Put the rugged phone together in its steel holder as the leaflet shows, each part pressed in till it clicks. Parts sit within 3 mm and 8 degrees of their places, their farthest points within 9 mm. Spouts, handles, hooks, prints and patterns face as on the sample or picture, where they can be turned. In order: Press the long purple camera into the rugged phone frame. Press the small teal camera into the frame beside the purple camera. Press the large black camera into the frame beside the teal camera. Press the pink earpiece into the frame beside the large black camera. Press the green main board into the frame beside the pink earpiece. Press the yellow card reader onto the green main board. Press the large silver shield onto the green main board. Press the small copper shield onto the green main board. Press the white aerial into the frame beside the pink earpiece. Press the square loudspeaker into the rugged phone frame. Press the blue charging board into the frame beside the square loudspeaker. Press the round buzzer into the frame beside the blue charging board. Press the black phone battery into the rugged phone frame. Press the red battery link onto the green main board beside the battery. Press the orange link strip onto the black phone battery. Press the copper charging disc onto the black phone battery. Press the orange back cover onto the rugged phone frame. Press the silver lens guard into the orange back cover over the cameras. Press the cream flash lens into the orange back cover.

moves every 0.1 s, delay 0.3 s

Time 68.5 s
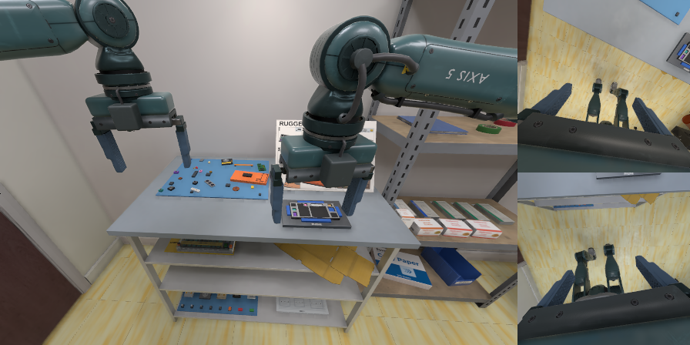C531 R520553306500600500599500515110e594509300 L448541328500600501599499515110e397499274 E492532

hold
R500498500 L500498500
R500491500e500491500 L500491500e500491500
R500483500e500482500 L500483500e500482500
R500476500e500477500 L500476500e500477500
R500473500e499476500 L500472500e501477500
R500474500e499477500 L500474500e501477500
R500477500e500478500 L500478500e500478500
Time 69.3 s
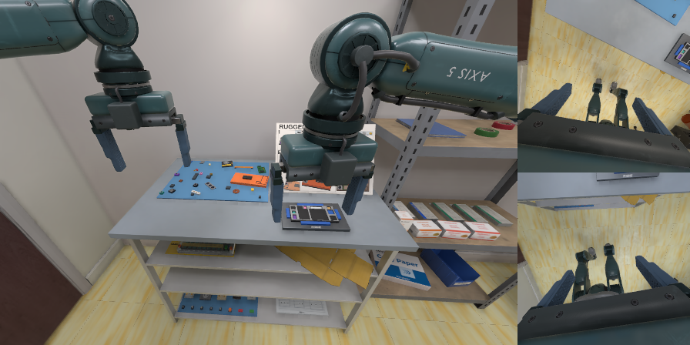C531 R520552306500600500599500515110e594509300 L448541328500600501599499515110e397499274 E492532

R500479500e500479500 L500480500e500478500
R500480500e500478500 L500479500e500479500
R500484500e501480500 L500483500e499480500
R500491500e501487501 L500491500e498486500
hold
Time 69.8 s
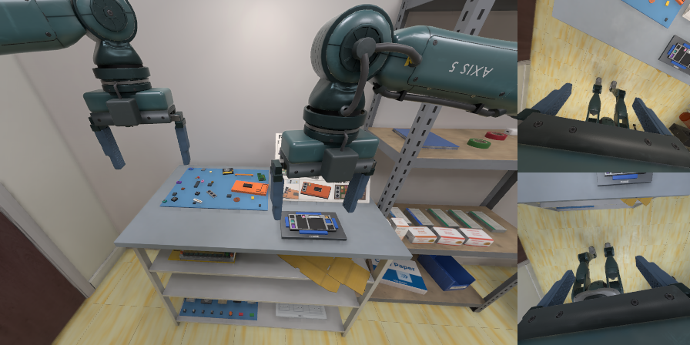C531 R520551306500600500599500515110e594509300 L448540328500600501599499515110e398499274 E492532

hold
hold
hold
hold
B500501498
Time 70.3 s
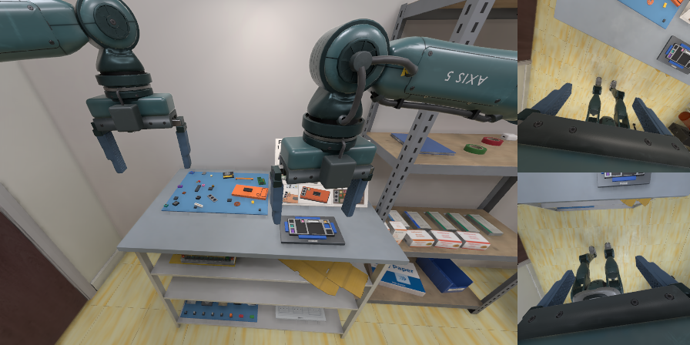C531 R520553306500600500599500515110e594510300 L448542328500600501599499515110e397499274 E492532

B500503493
B501506487
B501510480
B501513474
B501516468
B502518462
